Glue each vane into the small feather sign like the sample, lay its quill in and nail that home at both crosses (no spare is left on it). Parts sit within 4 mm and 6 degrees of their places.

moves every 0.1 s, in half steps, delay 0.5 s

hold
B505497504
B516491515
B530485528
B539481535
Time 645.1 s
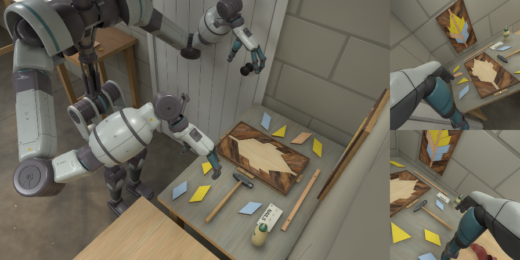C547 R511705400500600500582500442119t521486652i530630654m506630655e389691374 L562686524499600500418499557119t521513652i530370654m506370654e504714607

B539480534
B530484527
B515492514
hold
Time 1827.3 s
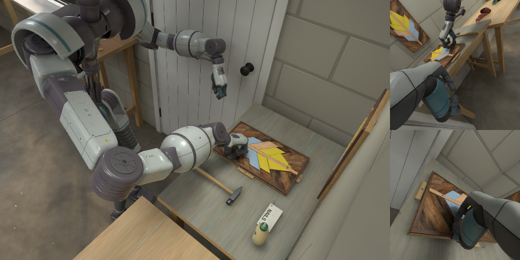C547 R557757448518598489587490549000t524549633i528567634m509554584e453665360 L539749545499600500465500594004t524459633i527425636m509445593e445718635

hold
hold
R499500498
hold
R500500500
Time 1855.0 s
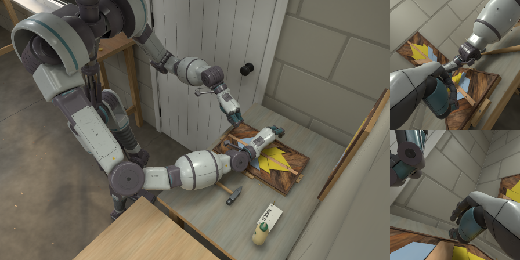C547 R600742465567555550552417520020t522537653i534578654m509578654e447716392 L555741482540589476463539584000t524450633i528436636m509445584e464735606

L498502501498522471500
L498502499496522474500t501497499i501502499
L498500499498518478500
L500502500499512484500
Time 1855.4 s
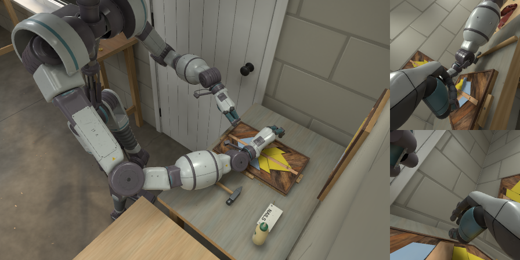C547 R600742465567555549552417520020t522537653i534578654m509578654e447716391 L554740482553578468486546588000t524450633i528436635m509445582e465728617

L498502501500506492500i500502499
Lt500498499m500500501
Lm500500502
Li500501499m500500503
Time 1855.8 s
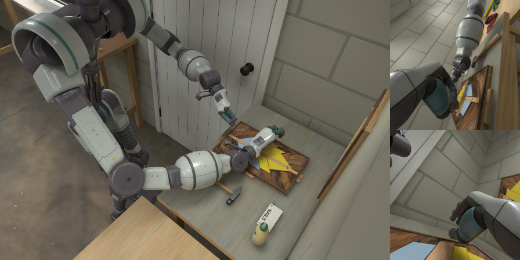C547 R600742465567555549552417520020t522537653i534578654m509578654e447716392 L554739481562566458508548587000t524450633i528436635m509445581e472716627

hold
Le490510495
Le477524486
Le469534480
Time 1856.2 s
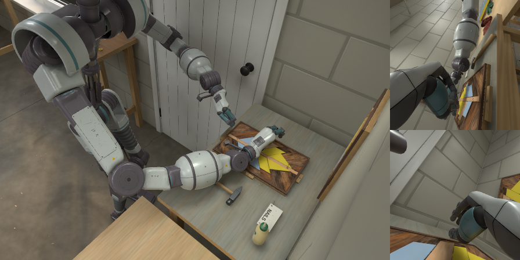C547 R600742465567555549552417520020t522537653i534578654m509578654e447717392 L554740481564564456512548587000t524450633i528436635m509445582e474714629

Le464538477
Le461542474
Le457544467
Le453548462
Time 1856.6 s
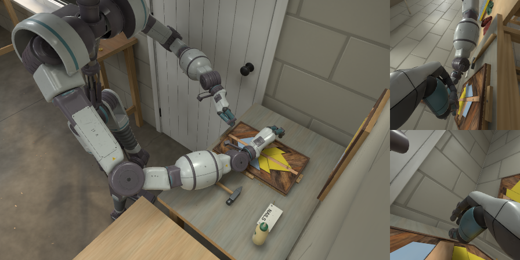C547 R600742465567555549552417520020t522537653i534578654m509578654e447716392 L554739481564564456512548587000t524450633i528436635m509445584e472716627

Le451550456
Le448552451
Le447552443
L501498498e445552435
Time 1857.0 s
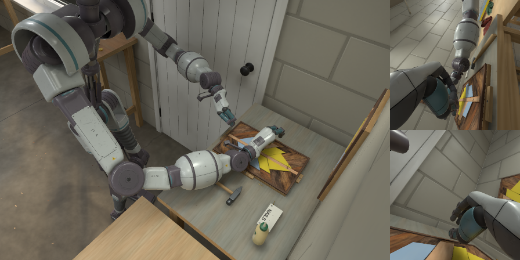C547 R600743465567555549553417520020t522537653i534578654m509578654e447716392 L554740481563564456512547587000t524450633i528436635m509445584e464724622

Le445550429
Le446548424
Le452540429
Le472524456
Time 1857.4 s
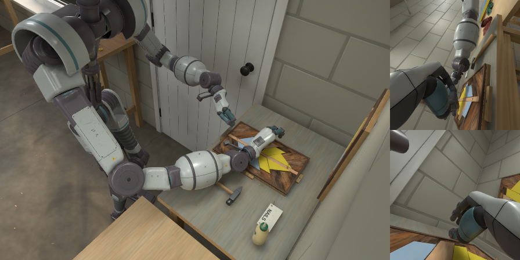C547 R600742465567555549552417520020t522537653i534578654m509578654e447716391 L554739481563564456513548587000t524450633i528435635m509445584e453735612

hold
L501502502500500500500
hold
hold
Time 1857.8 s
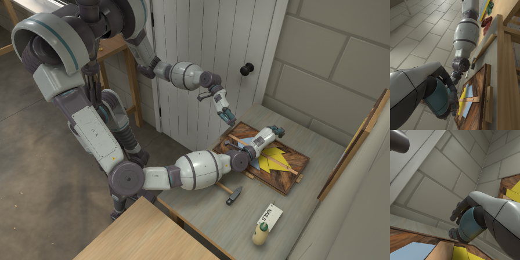C547 R600743465567555550553417520020t522537653i534578654m509578654e447716392 L554740481563564456513548587000t524450633i528435635m509445584e443744597

L499502498500506494500
L499502498500512485500e512486528
L500504500498516478500
L502506499496518474500
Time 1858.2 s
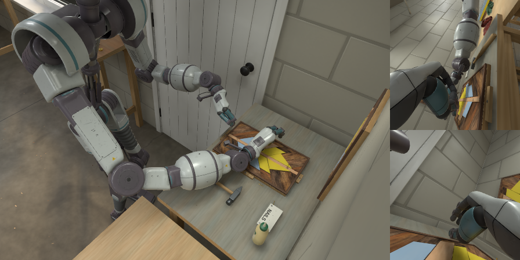C547 R600742465567555549552417520020t522537653i534578654m509578654e447716392 L554740481564563456513548587000t524450633i528435635m509445584e442745595

L503508497498520471500
L503508495498520471500
L505508494498520471500
L506510492498522471500
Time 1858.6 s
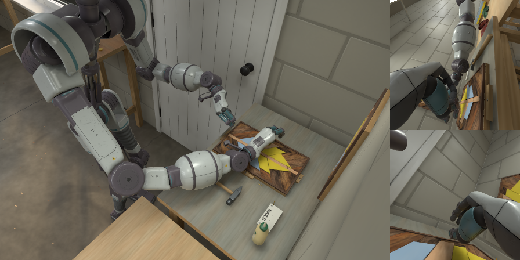C547 R600742465567555549552417520020t522537653i534578654m509578654e447716392 L554740480566557451524546585000t524450633i528435635m509445584e444742600

L508510491498522471500
L508512491498520473500
L508512491500520473500
L508512491500520471500
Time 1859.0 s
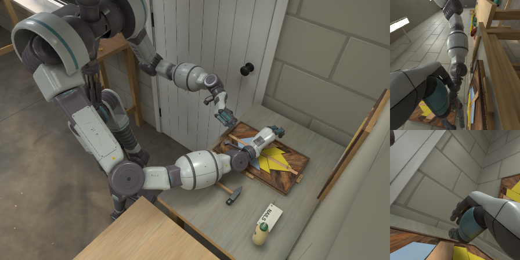C547 R600742465567555549552417520020t522537653i534578654m509578654e447716392 L555741479568542440545540580000t524450633i528435635m509445584e447740603

L510514491498520473500
L509512489498518478500
L508510491499514482500
L507508494500510485500
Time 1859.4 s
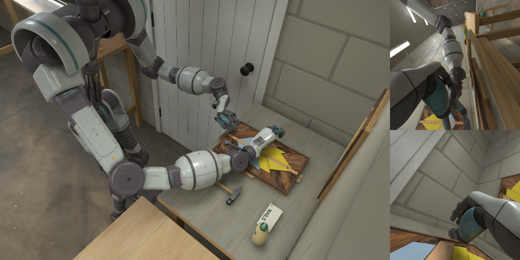C547 R600742465567555549552417520020t522537653i534578654m509578654e447716392 L556742477565527429564530571000t524450633i528435635m509445584e450743598

hold
hold
hold
L499502498500492500500
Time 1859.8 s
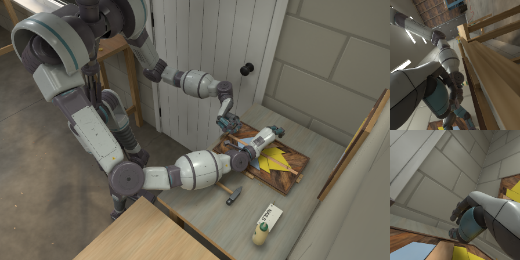C547 R600742465567555549552417520020t522537653i534578654m509578654e447716392 L558744475559514421577518561000t524450633i528435635m509445584e454744593

L499506496498480499500
L498508494496472499500
L496508495494466500500
L498506494494464500500
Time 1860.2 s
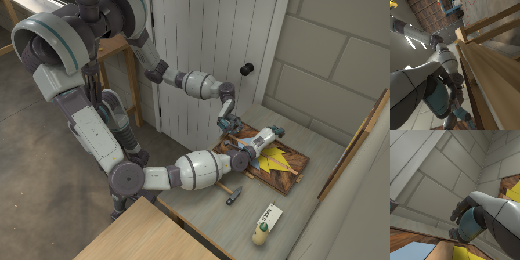C547 R600742465567555549552417520020t522537653i534578654m509578654e447716392 L558745474558513420579516560000t524450633i528435635m509445584e455744592

L498508494496464499500t501498499
L498506494496470499500i500502499
L497506497496476499500t501497498m500500499e451510475
L499508498498484499500m500500498
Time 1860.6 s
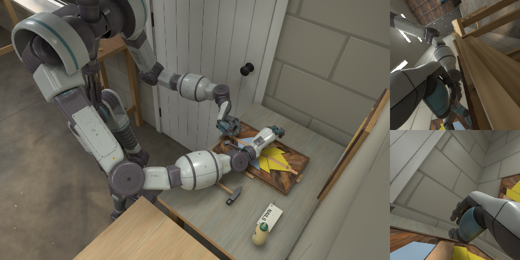C547 R600742465567555549552417520020t522537653i534578654m509578654e447716392 L559746474572510431567517572000t524450633i528435635m509445584e444747588

L501514498t501498499m500500499
L503514497m500500501
L502516499
hold
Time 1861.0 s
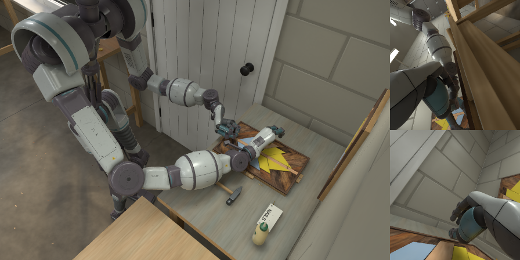C547 R600742465567555550552417520020t522537653i534578654m509578654e447716392 L559747473585508448549519585000t524450633i528435635m509445584e432750581

L500504500500498500500
hold
hold
R502502514500490500500
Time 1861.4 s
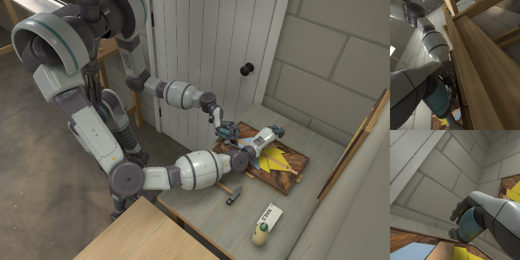C547 R600742465567555549552417520020t522537653i534578654m509578654e447716392 L560750473587508451547519586000t524450633i528436635m509445584e430751579

R505502530500478500500
R509500539500470500500e560446499
R508506541501466502500e565444510
R505506538501470502500e560452513
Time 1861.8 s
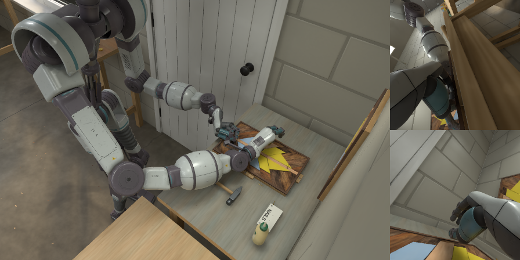C547 R600742465567555549552417520020t522537653i534578654m509578654e447716392 L560751473587508452546519587000t524450633i528436635m509445584e429751578

R505500530500476500500e548462515
R500502527498478501500e541468519
R496500530498476501500
R494500537500470500500 L500498500
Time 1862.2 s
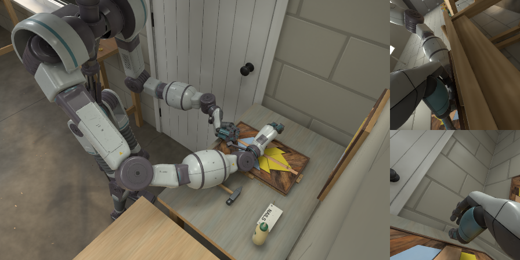C547 R600743473557555562547417530020t522537653i534578654m509578654e458707392 L560751473587508452546519587000t524450633i528436635m509445584e429751578

R492508544501468502500
R497504540501472502500
R498500530498478501500
R496502516498488501500
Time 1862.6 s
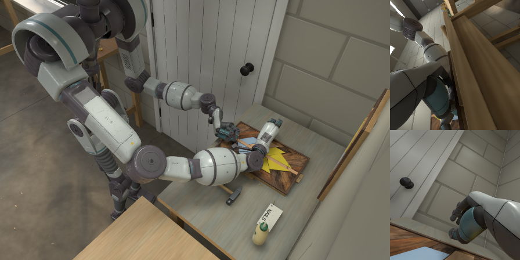C547 R600743480545555571541417538020t522537653i534578654m509578654e468700396 L560751473587507452546519587000t524450633i528436635m509445584e429751578

hold
hold
R501498498
hold
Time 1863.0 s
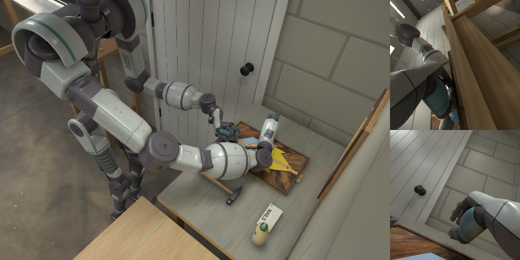C547 R598744489530555578532417546020t522537653i534578654m509578654e477695407 L560751473587508452546519587000t524450633i528436635m509445584e429751578

L501504502
L500506500
L500506500
L500504500
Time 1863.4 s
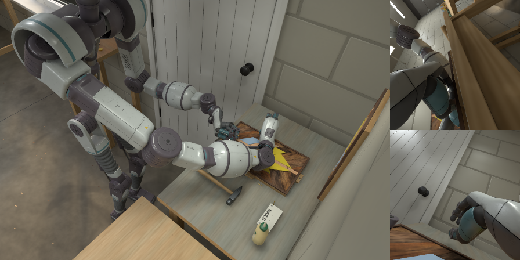C547 R598744489528555579532417546020t522537653i534578654m509578654e478694408 L559751473587508452546519587000t524450633i528436635m509445584e429751578

L500504500
L500504500
L500504500
hold
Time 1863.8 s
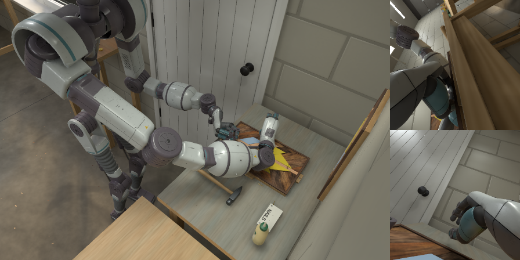C547 R598744489528555579532417546020t522537653i534578654m509578654e478694408 L560752473587508452546519587000t524450633i528436635m509445584e429751578

L500506500
L500506500
Li501503499
Lt501497499
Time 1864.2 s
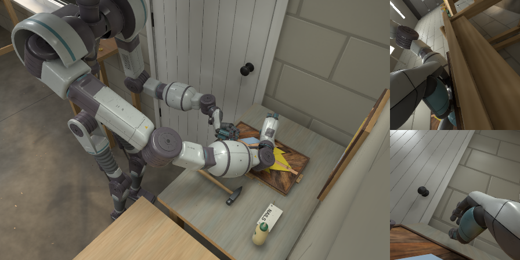C547 R598744489528555579532417546020t522537653i534578654m509578654e478694408 L559752473587508452546519587000t524450633i528435635m509445584e429751578

Lm500500499
Lt501497498i500503498m500500498
Lm500500497
L501502502
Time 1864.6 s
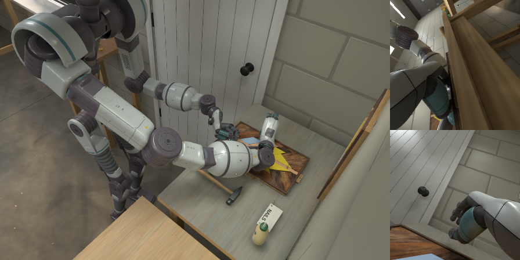C547 R598744489528555579532417546020t522537653i534578654m509578654e478694408 L559753473587508452546519587000t524450633i528436635m509445584e428751577

L501504502
hold
L500504500
L502506499
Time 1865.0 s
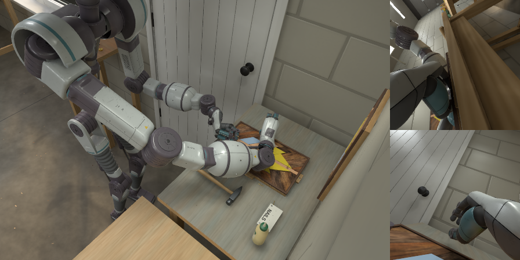C547 R598744489528555579532417546020t522537653i534578654m509578654e478694408 L559753473587508452546519587000t523450633i528436635m509445582e428751577

hold
L501504502
hold
R500500500
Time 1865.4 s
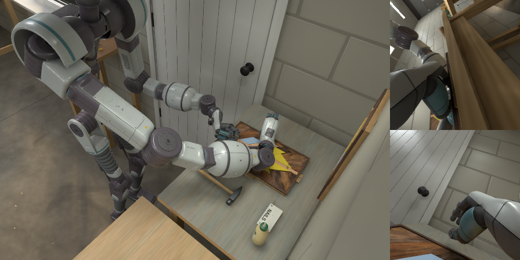C547 R598744489528555579532417546020t522537653i534578654m509578654e478694408 L559753473587508452546519587000t523449632i528436635m509445581e428751577

hold
hold
hold
R503470491
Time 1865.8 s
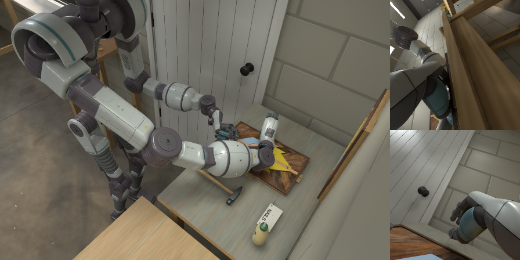C547 R598744489528555579532417546020t522537653i534578654m509578654e478694408 L559754473587508452546519587000t523449632i528436635m509445581e428751577

R504442480t500499500i500502500m500502500
R500430465499506504500t500495500i500505500m500506500
R487440458497512509500t500492500i500509500m500509500
R479454452494522514500t500491500i500508500m500508500
R471468452492528517500
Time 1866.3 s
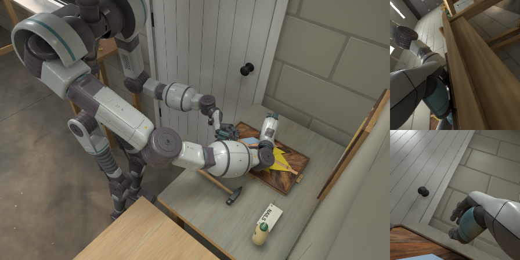C547 R597744489528555579532417546020t522537653i534578654m509578654e478694406 L559754473587508452546519587000t523449632i528436635m509445581e428752577

R466480450493530519500t500497500i500502500
R466482450493530519500
R466484450493530519500
R467484451492530517500
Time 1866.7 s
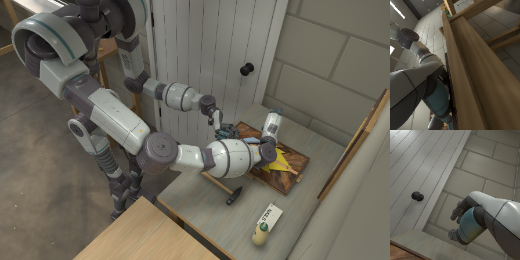C547 R597730481531558575539420546033t521531653i534585654m509585654e471686389 L559754474587508452546519587000t523449632i528436635m509445581e428751577

R468488449491530517500
R469492451491530519500
R469496451491532519500
R469498451491532519500
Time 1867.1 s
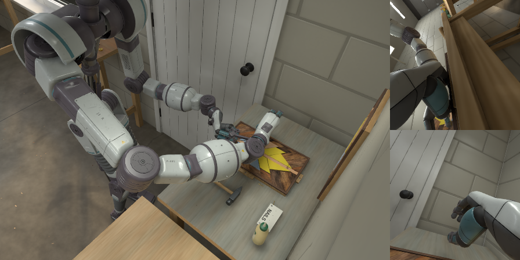C547 R590726470538567564559429539041t521527653i534588654m509588654e459680371 L559754473587508452546519587000t523449632i528436635m509445581e428751577

R469498451491530519500
R471498450491530519500
R471504452491530519500
R471508450490530522500
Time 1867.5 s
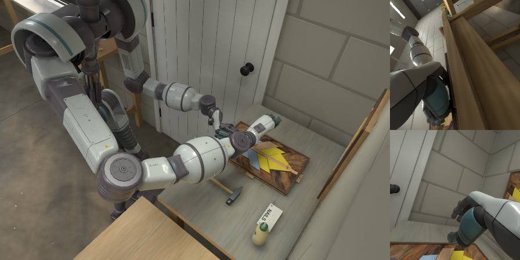C547 R583724459542576550576441527041t521527653i534588654m509588654e450671360 L559754473587508452546519587000t523449632i528436635m509445581e428751577

R471512452489530520500
R471516450489530520500
R471522452491530519500e496478493
R475518451491532519500
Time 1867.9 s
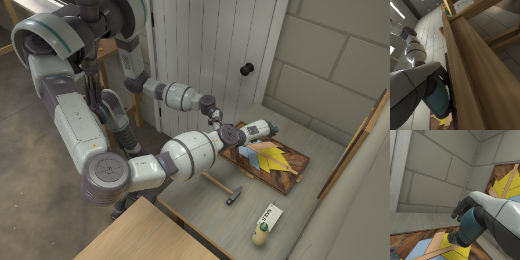C547 R577724447541584536588453511041t521527653i534588654m509588654e445663354 L559754474587508452546519587000t523449632i528436635m509445581e428751577

R473520452492532521500
R473522452490530522500
R475528451489530520500e509488503
R475532451489530520500e512490505
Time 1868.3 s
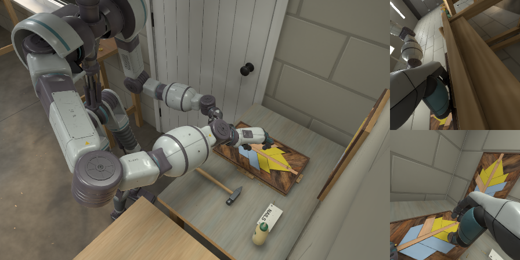C547 R570727436534591521594467493041t521527653i534588654m509588654e443657351 L559754474587508452546519587000t523449632i528436635m509445581e428751577

R474534449491530519500e514496506
R474536449492532521500e515500508
R475536451491532519500e517502509
R478532454491528519500
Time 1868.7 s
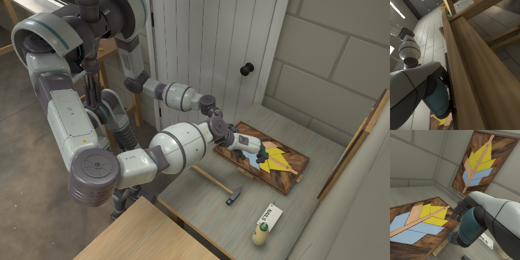C547 R563732424524597509594479472041t521527653i534588654m509588654e443655351 L559754474587508452546519587000t523449632i528436635m509445581e428751577

R482530461492524517500 Lt503497499
R490520472493518512500
R495512485
Lt502498499
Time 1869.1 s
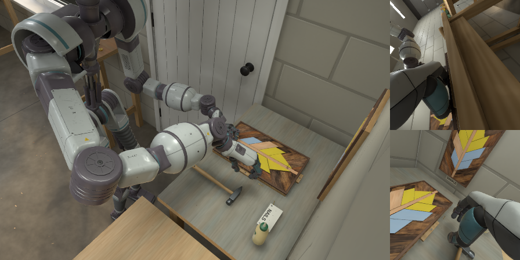C547 R557739413511599499587490452041t521527653i534588654m509588654e445654352 L559754473587508452546519587000t523449632i528436635m509445581e428751577

R502500499498500501500
R502500501
hold
hold
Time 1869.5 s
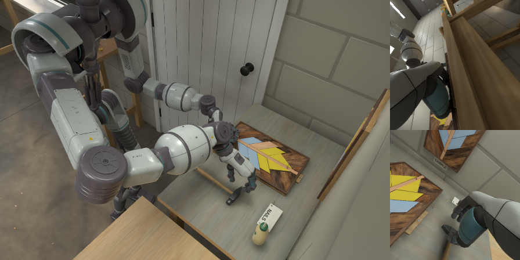C547 R552745405500600494579496439041t521527653i534588654m509588654e447656353 L559754474587508452546519587000t523449632i528436635m509445581e428751577

hold
R501520496500502500500
R500538494500504500500
R500542494e504518507
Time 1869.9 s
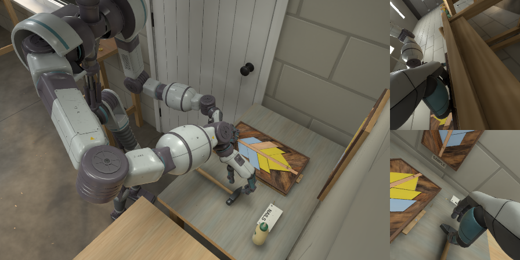C547 R552745405500600493579496439041t521527653i534588654m509588654e447656353 L559754474587508452546519587000t523449632i528436635m509445581e428751577

R501532496502504499500e504510505
R501522498
R500520500
R502516499
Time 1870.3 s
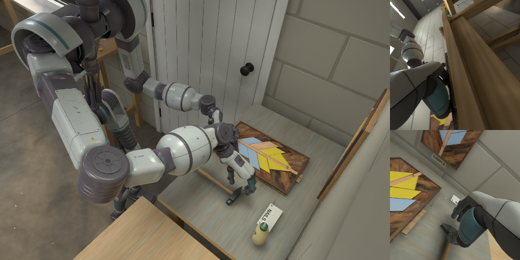C547 R552749404500600493578496438041t521527653i534588654m509588654e447658354 L559754474587508452546519587000t523449632i528436635m509445581e428751577

R502516499
R500510500
hold
hold
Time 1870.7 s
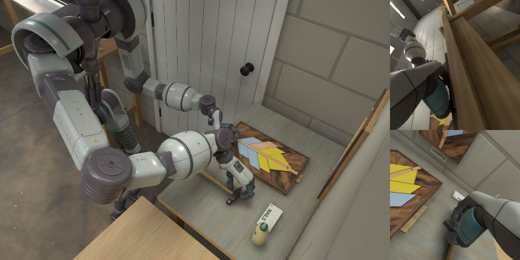C547 R553754404500600493577496436041t521527653i534588654m509588654e448660355 L559754474587508452546519587000t523449632i528436635m509445581e428751577

Rt500503500i500499500m500499500
Rt500506500i500495500m500495500
Rt500509500i500492500m500492500
Rt500511500i500490500m500490500
Rt500512500i500489500m500489500
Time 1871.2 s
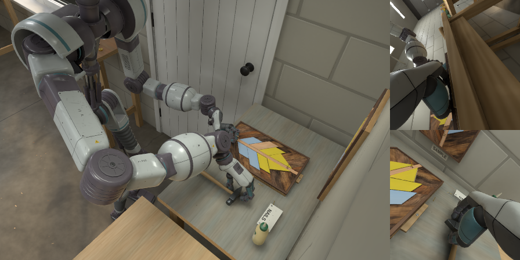C547 R553756404500600494577496436040t521528653i534588654m509588654e448661355 L559754474587508452546519587000t523449632i528436635m509445581e428751577

Rt500505500i500495500m500496500
Rt501510496i499497498m500496497
Rt503524490i498492496m499491494
Rt504533485i498487494m499486492
Rt503531487
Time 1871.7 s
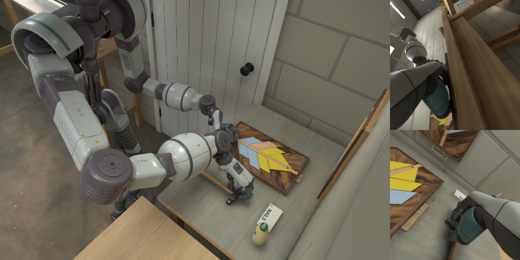C547 R553756404500600494577496436022t522537654i534579655m509579655e448661355 L559754474587508452546519587000t523449632i528436635m509445581e428751577

Rt503531488i498484495m499483494
hold
Rt503531487m499483493
hold
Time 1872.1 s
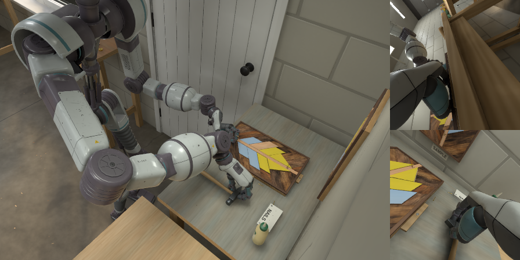C547 R552756404500600494577496437015t522541652i533576654m509578653e448662355 L559754474587508452546519587000t523449632i528436635m509445581e428751577

hold
R500478500
R500458500
R501450498506496500500e485470486
R499460496515494500500e475474478
R498464494524490497500e458480473
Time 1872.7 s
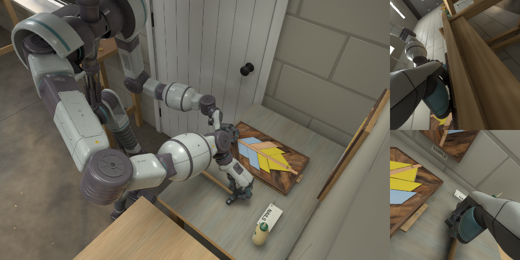C547 R553756403500600493577496436014t522541652i533575654m509577654e448662355 L559754474587508452546519587000t523449632i528436635m509445581e428751577

R498470494532488497500e447486468
R500466494534486496500e445486470
R501468496534486496500e448490474
R501468498536488495500e453492476
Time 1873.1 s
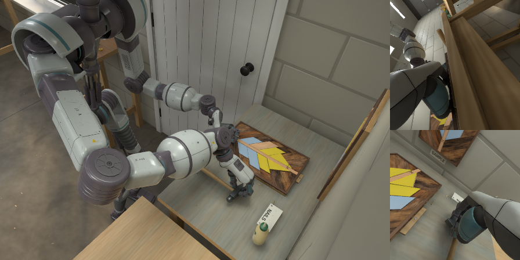C547 R553749403500600496578497438014t522541652i533575654m509576654e445657352 L559754474587508452546519587000t523449632i528436635m509445581e428751577

R502472501536488495500e459494481
R505470509536486494500e467496487
R506468515534486494500e474496491
R506472521534488496500e484502494
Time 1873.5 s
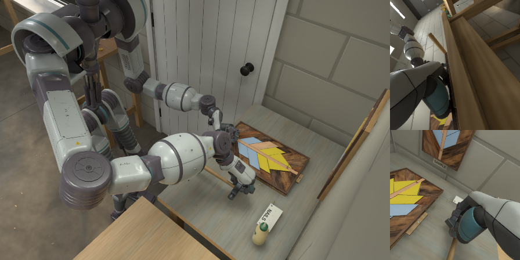C547 R552742403502598518584508446014t522541652i533575654m509576654e434654346 L559754473587508452546519587000t523449632i528436635m509445581e428751577

R509476529536488495500e491510498
R509478529536486495500e494516500
R510476528534486496500
R510476528534488496500
